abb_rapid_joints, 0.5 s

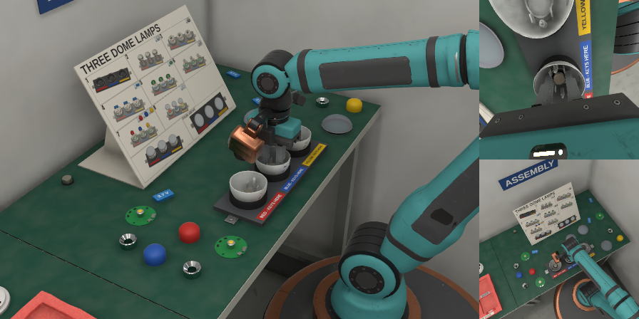R joints -25 -32 139 0 74 -85, 296 108 834, 0 0 -100, -94 -33 0, 24. Camera -503 890 1612, 63 -54 -57, -65 -76 0
MoveAbsJ [-24.6,-32.4,138.5,0.0,74.0,-84.7], vmax, fine, tool0;
g_MoveTo 23.8;

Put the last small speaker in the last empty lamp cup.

MoveAbsJ [-26.4,-32.4,134.5,-0.8,77.9,-83.7], vmax, fine, tool0;
